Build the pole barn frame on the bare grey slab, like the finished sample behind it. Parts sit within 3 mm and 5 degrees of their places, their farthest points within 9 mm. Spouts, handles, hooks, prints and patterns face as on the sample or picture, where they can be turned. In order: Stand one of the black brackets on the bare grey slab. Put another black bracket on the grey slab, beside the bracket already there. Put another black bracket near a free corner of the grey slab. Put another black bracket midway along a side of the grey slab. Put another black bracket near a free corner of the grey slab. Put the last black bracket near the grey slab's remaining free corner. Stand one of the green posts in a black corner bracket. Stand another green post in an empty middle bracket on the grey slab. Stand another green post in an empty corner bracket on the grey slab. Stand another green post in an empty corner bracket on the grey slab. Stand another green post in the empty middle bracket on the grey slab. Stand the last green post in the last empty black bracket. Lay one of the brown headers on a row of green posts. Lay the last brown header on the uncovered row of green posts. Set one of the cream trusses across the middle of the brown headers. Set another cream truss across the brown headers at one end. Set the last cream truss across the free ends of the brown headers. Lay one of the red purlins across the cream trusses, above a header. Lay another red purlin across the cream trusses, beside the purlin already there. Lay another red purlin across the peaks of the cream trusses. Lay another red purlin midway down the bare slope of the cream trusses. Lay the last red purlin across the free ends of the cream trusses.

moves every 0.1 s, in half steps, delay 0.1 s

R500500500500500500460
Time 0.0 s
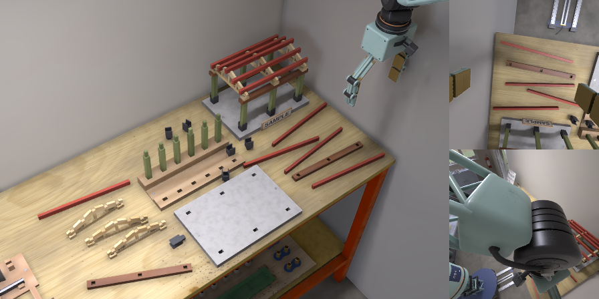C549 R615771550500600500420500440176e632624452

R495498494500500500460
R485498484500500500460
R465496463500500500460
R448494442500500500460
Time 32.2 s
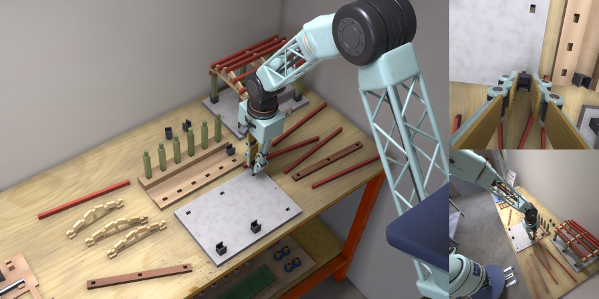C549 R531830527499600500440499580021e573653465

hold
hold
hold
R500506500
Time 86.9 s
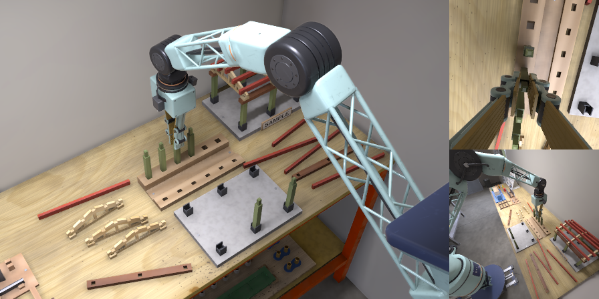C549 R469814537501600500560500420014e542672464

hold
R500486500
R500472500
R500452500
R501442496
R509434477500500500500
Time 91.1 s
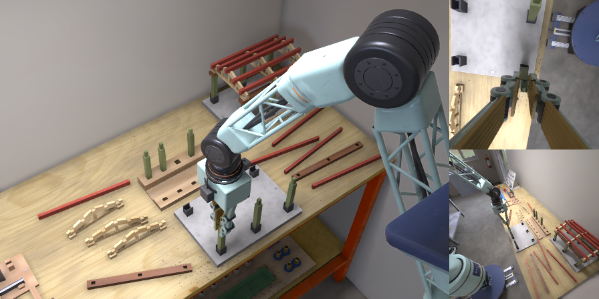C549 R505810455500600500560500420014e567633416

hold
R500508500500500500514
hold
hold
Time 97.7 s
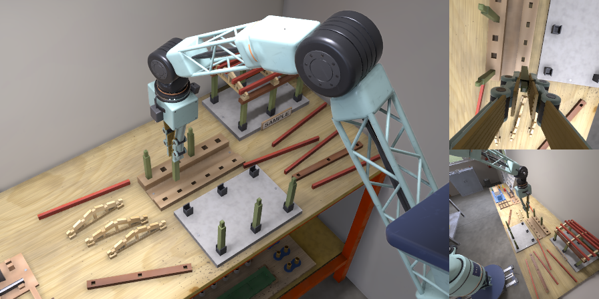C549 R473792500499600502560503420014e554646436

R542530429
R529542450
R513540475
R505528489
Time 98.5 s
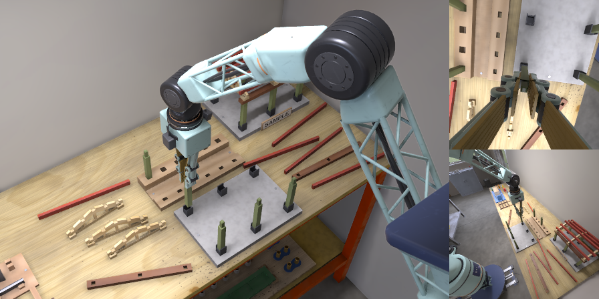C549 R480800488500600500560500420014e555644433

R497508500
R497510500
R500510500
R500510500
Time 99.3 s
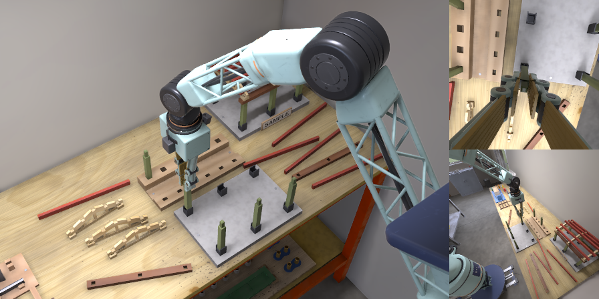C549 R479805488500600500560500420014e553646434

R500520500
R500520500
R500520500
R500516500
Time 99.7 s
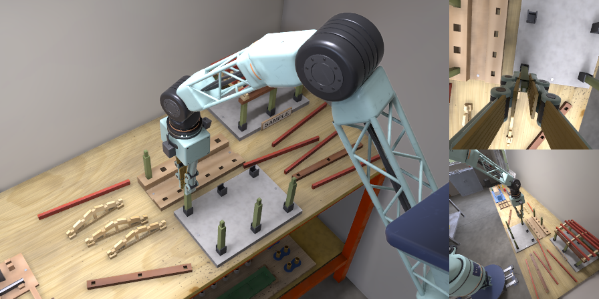C549 R479809489500600500560500420014e551648435

R500512500
hold
hold
R500508500500500500514
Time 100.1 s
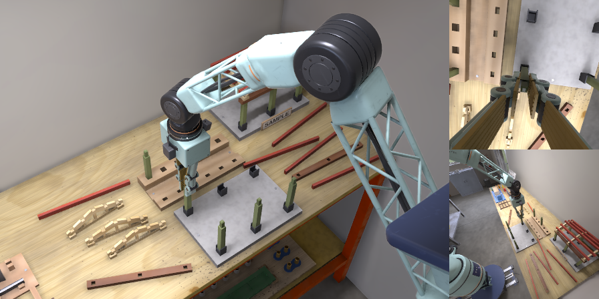C549 R479810489500600500560500420014e551648436

hold
hold
hold
R500490500
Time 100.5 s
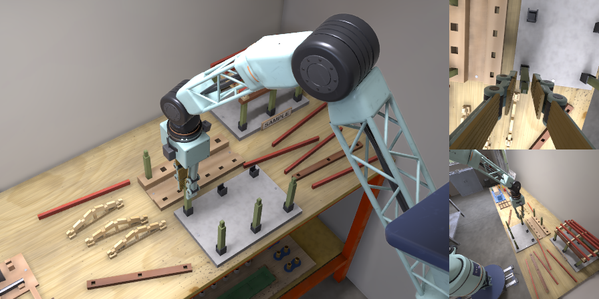C549 R479811489500600500560500420029e551648436

R500480500
R500464500
R500450500
R500440500
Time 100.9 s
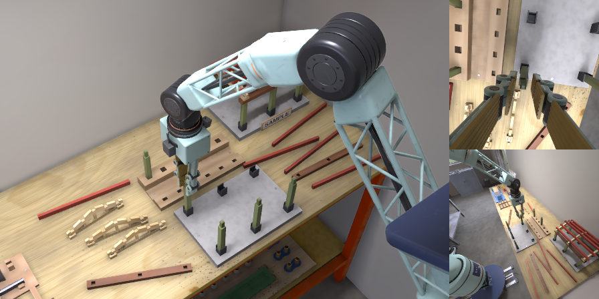C549 R479804489500600500560500420029e554646434

R500434503
R500438520498500499503
R500444547
R499456576
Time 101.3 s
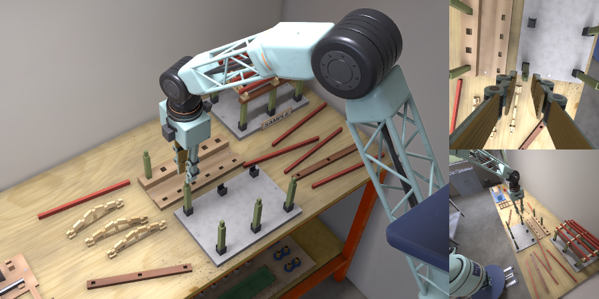C549 R480791493500600500560500420030e558642432

R499470593
R500486606
R500496609
R500504609
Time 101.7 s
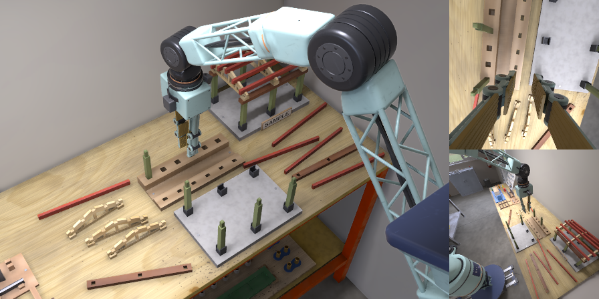C549 R480786513500600499560499420032e557648444

R500508609
R503514606
R502524603
R500536589
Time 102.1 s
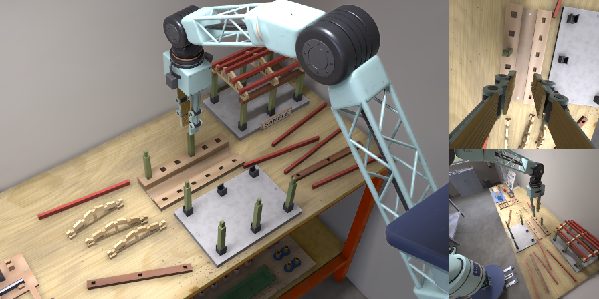C549 R480789535501600498560498420032e554658458

R499548563
R500546537
R500534517
R501520506
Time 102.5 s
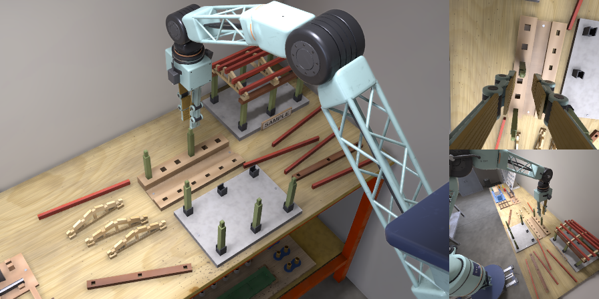C549 R480797545501600498560498420032e552666465

hold
R500502500
hold
hold
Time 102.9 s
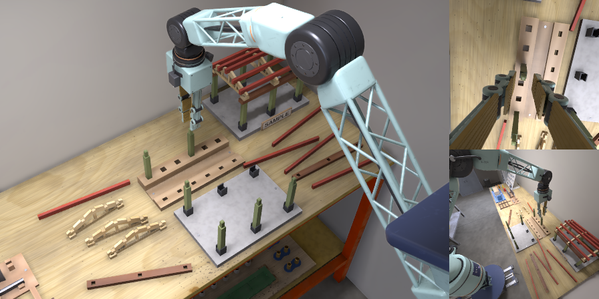C549 R480798545500600500560500420032e552665465

R500512500
R497526500
R497544500
R496554499
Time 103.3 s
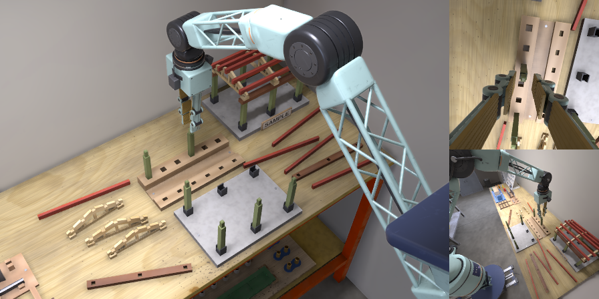C549 R479803545500600500560500420032e550667466

R498556499
R500548500
R500532500
R500518500
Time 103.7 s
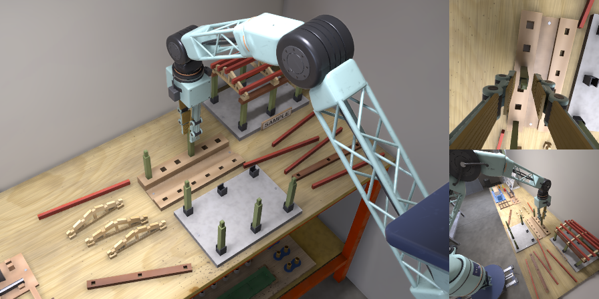C549 R479813545500600500560499420032e548671468

R500510500
hold
hold
R500500500500500500468
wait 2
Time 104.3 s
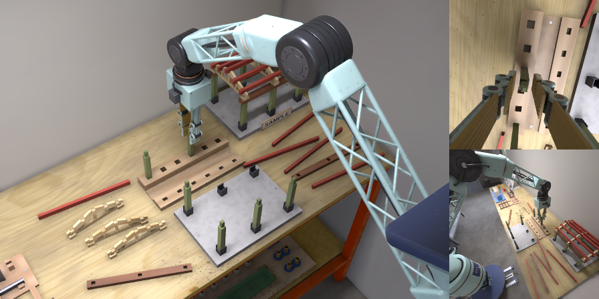C549 R479814545500600500560500420032e548671469

hold
hold
hold
hold
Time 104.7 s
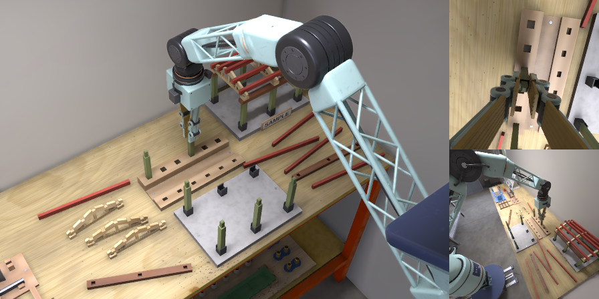C549 R479814545500600500560500420015e548671469

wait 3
R500486500
R500470500
R501450498
R504440495
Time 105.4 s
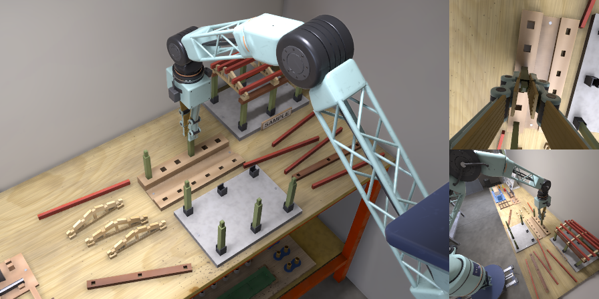C549 R479810545500600500560500420014e549669467

R515430479500500500500
R529432460
R546442437
R556458422
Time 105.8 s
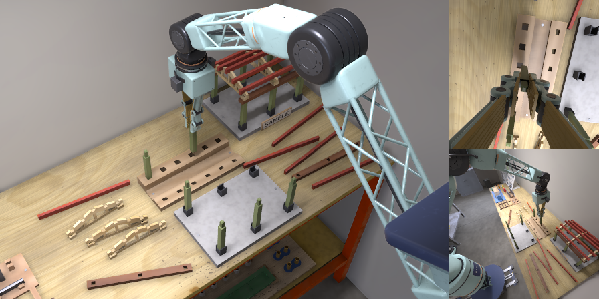C549 R483796539499600501560501420014e557657458

R562476414
R565486411
R563498413
R561510416
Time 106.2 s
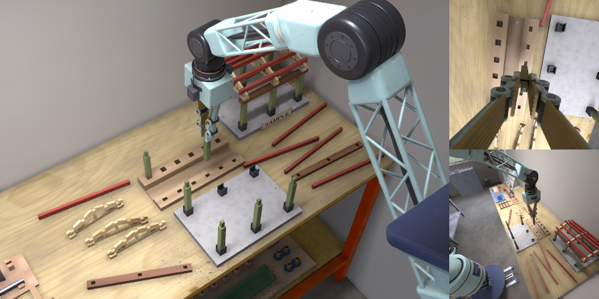C549 R496792521499600502560502420014e567643445

R548528434
R534542453
R516540477
R505528489
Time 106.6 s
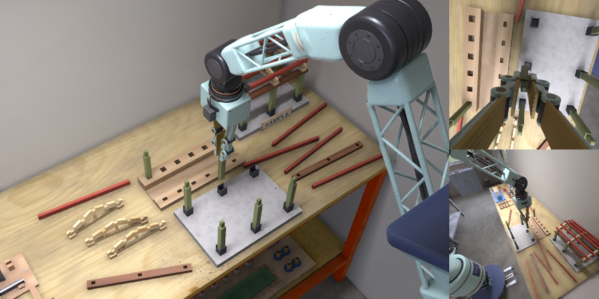C549 R506798508500600501560501420014e570640441

R501514498
R500506500
hold
hold
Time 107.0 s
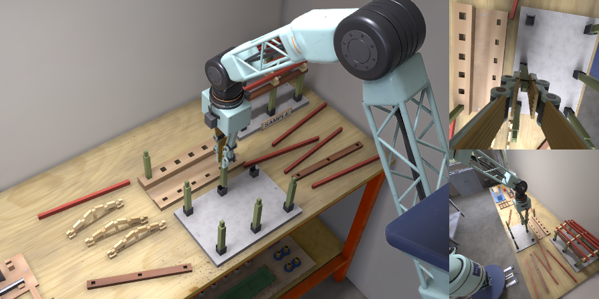C549 R506800508500600500560500420014e569641442

R497504500
R496508499
R496510499
R500510500
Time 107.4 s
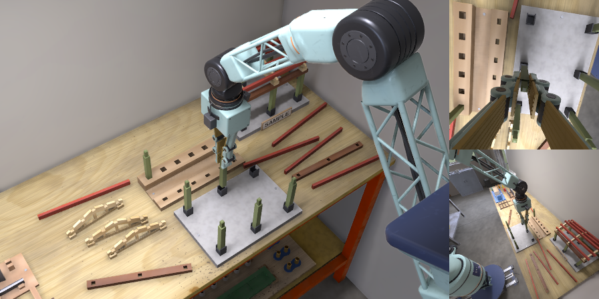C549 R505802508500600500560500420014e568642442

R500510500
R500510500
R500512500
R500516500
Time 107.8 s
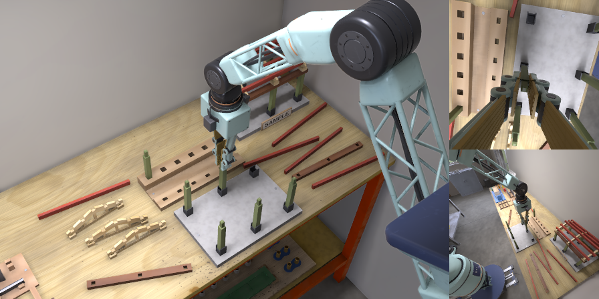C549 R505804508500600500560500420014e567643443

R500520500
R500520500
R500520500
R500520500
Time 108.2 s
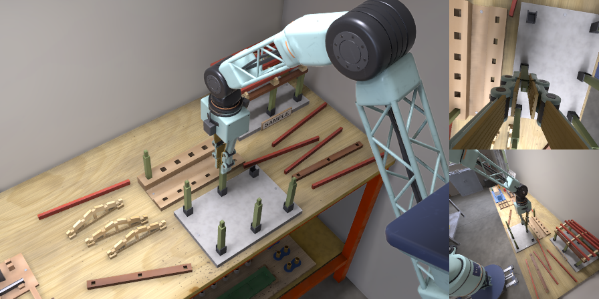C549 R505808508500600500560500420014e566644445

R500516500
R500512500
hold
hold
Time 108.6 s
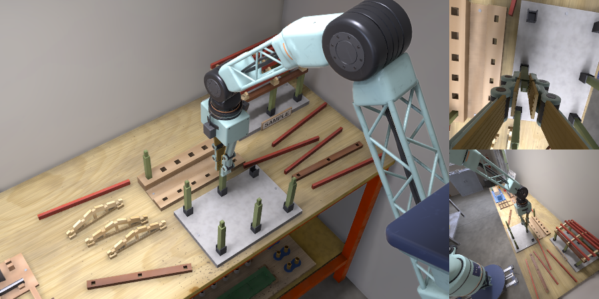C549 R505810508500600500560500420014e565645446

R500506500500500500514
hold
hold
hold
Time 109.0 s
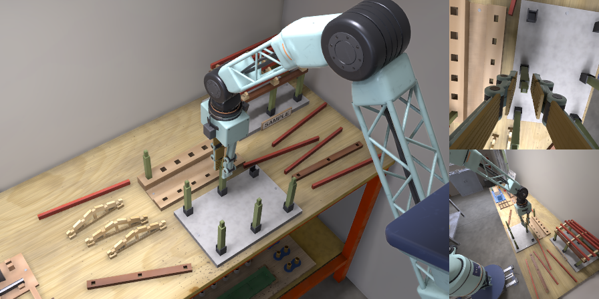C549 R505811508500600500560500420029e564645446

R500490500
R500478500
R500462500
R500448500
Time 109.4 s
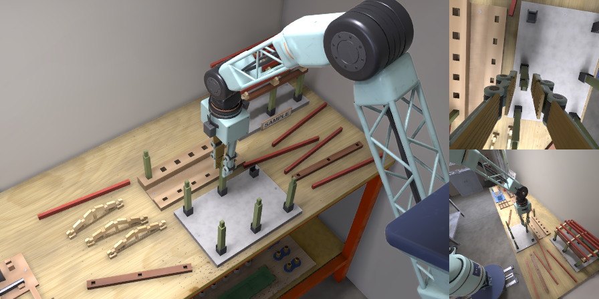C549 R505807508500600500560500420029e566644444

R497440500
R494434501
R476438505500500500503
R449444512
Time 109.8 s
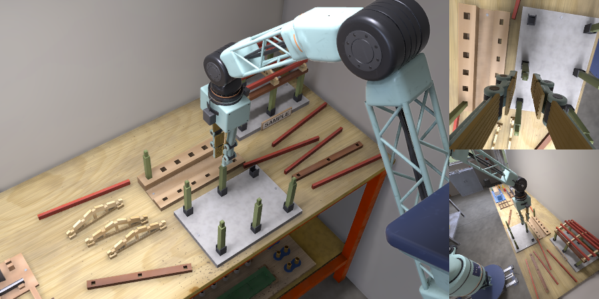C549 R503794508500600501560501420029e570639439

R420456519
R403474521
R393488521
R391498525
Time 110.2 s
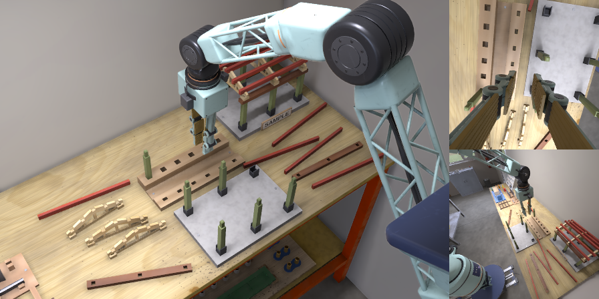C549 R485786512501600500560500420032e561645442

R391504525
R391508525
R392514523
R395524523
